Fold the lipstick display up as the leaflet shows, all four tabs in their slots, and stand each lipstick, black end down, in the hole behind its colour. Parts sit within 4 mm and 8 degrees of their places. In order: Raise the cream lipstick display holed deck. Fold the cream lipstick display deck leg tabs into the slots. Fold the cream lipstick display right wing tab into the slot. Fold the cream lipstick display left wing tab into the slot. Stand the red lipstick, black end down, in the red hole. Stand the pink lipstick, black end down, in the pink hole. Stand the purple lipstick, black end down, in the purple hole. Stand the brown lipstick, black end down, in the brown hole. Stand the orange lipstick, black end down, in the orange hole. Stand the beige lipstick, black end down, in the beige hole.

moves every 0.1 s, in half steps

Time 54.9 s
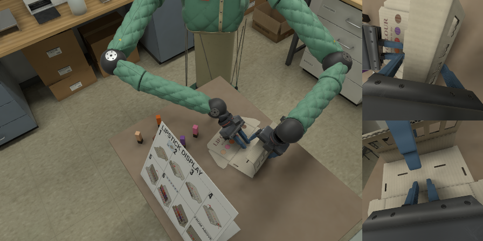C554 R552771406559565452437500423022e409707486 L564761397468591526570541442104e657727483

L493472507523500528500
L494474505523500528500
L498478502525500528500
L502482500525500528500
L504488498523500528500
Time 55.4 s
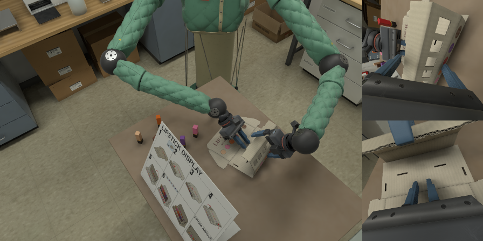C554 R552771406559565452437500423022e409707486 L564756397448574543557568453104e655730483

L504488498521500526500
L500492500514500517500
hold
hold
R496528504 L496498502507500507496
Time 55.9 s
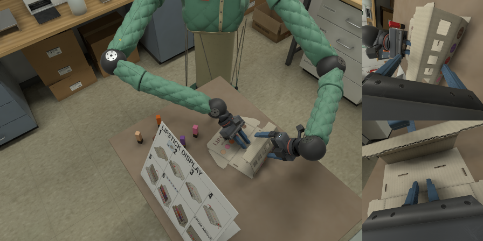C554 R553772406559565452437500422022e409707486 L565755396441565548550576459104e653733483

L496500502513500513484
R496528502 L498504500513500513500
R498528502 L500510500507500509490
L502514500502500504500
L500516500498500496495
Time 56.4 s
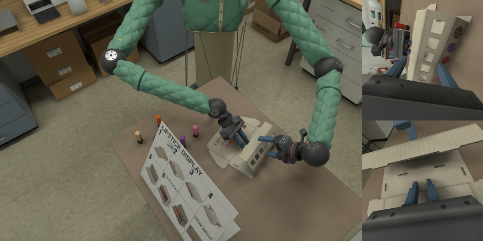C554 R552772406559565452437500423022e409707486 L566756395436557552544582464072e651735483

L498516500493500489500
L496514502486500483496
L496512504482500480500
L496512504480500478497
L496514504479500474500e505480493
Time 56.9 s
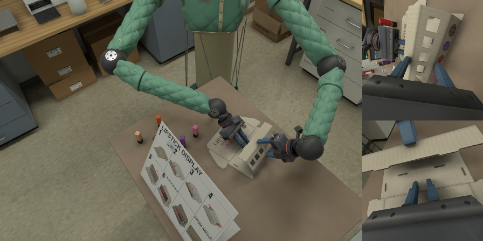C554 R552772406559565452437500423022e409707486 L566760395447573543556568453066e653732483

L496514502477500472500e505478491
L498516500475500470497
L502518500475500470500
L504522498477500472500
L504524498479500474500
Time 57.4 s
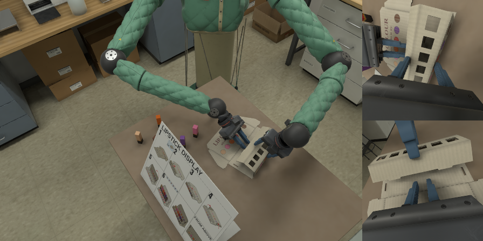C554 R552772406559565452437500423022e409707486 L566763395467591526570542442064e657727483

L504526498482500476500
L504526498482500480500
L504520498484500479500
L502518500484500479500
L498516502484500479503
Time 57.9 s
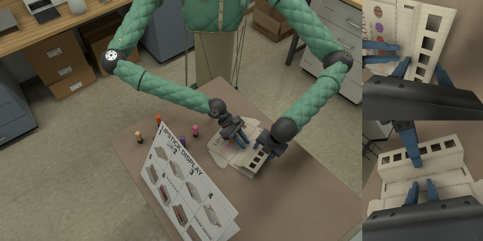C554 R552772406559565452437500423022e409707486 L567769394484598513575520438063e658725482

L498514504482500480500
L495512507484500481500
L493508507486500483500
L493506507489500487497
L493508507491500489494
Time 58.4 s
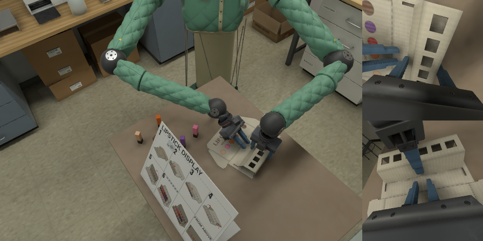C554 R552772406559565452437500422022e410707486 L565770395496600502577504436069e658724482

L497508506493500491500
L498508504495500492490
hold
L500508502495500492500
hold
L500508502495500494500
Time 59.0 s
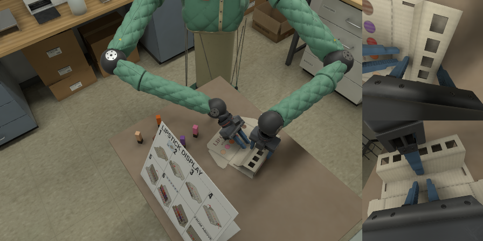C554 R552772406559565452437500423022e409707486 L565770396498600501577502436068e657724481

L498508502
L498508504498500496500
L496514504495500494500
L496518504495500492500
L496524504493500491500
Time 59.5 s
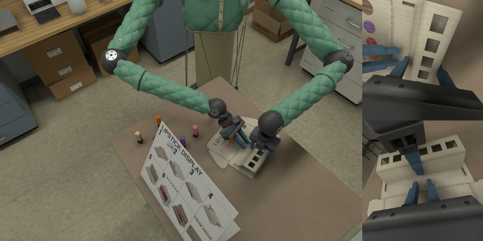C554 R552772406559565452437500423022e409707486 L565770396498600501577502437068e657724482

L496528504493500489500
L496528504493500491500
hold
hold
hold
R496528504 L500518502500500498500
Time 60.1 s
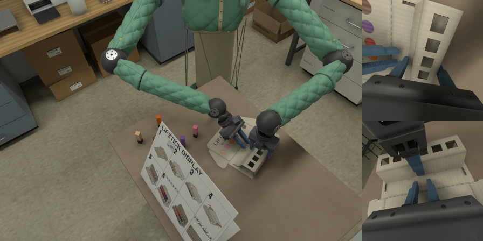C554 R552772406559565452437500423022e410707486 L565770396501600499577499437069e657724481

L504510500502500500500e496498496
R496528504 L504506500
L498504502500500498490
L496500504500500500490
L496498504500500500490
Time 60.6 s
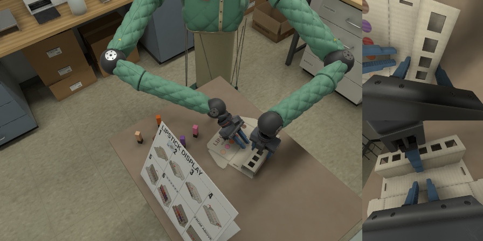C554 R552772406559565452437500423022e409707486 L566770395500600500577500437057e658723481

L495496507500500500490
hold
L491494509
L487496511
L487498511500500500500
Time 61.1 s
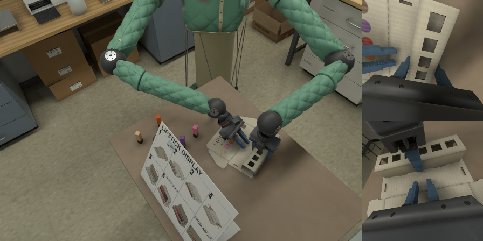C554 R552772406559565452437500422022e409707486 L566770395501600499578499437057e658723481

L489502509498502498500
L491508507498502498500
L491514507498502498500
hold
hold
